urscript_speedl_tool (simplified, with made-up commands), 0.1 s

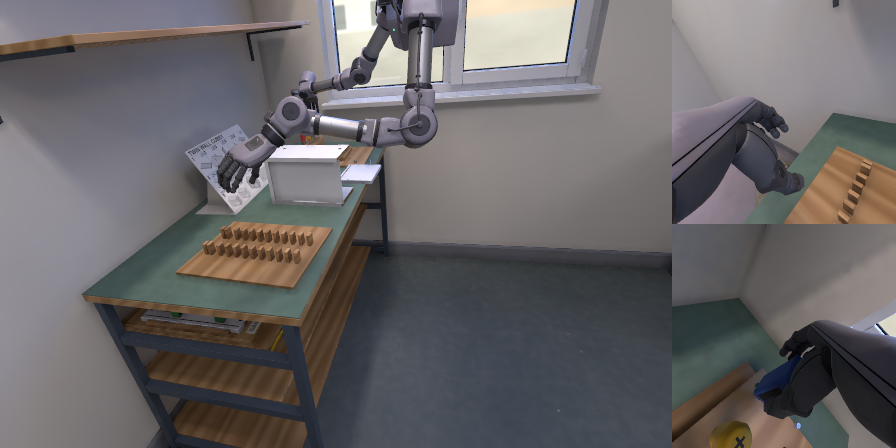R -190 414 2029, 0 100 -1, -10 1 99, 65, tips 15 7 124, 24 86 125, 5 86 126, -14 87 121, -36 87 110. L -291 323 896, -42 90 14, 72 24 65, 65, tips 15 -6 124, 24 -87 125, 5 -87 125, -14 -86 122, -36 -87 109. Base. Camera 1417, -5 47 88, 99 11 0

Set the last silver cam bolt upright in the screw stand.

right: speedl(in_tool([-0.001, -0.002, -0.148, 0.00, 0.00, 0.00]), a=5)
right: rq_move(82)
right: set_thumb([0.000, 0.000, 0.000])
right: set_index([0.000, 0.000, 0.000])
right: set_middle([0.000, 0.000, 0.000])
right: set_ring([0.000, 0.000, 0.000])
right: set_little([0.000, 0.000, 0.000])
left: speedl(in_tool([0.000, 0.000, 0.000, 0.00, 0.00, 0.00]), a=5)
left: rq_move(82)
left: set_thumb([0.000, 0.000, 0.000])
left: set_index([0.000, 0.000, 0.000])
left: set_middle([0.000, 0.000, 0.000])
left: set_ring([0.000, 0.000, 0.000])
left: set_little([0.000, 0.000, 0.000])
set_base([0.000, 0.000, 0.00])
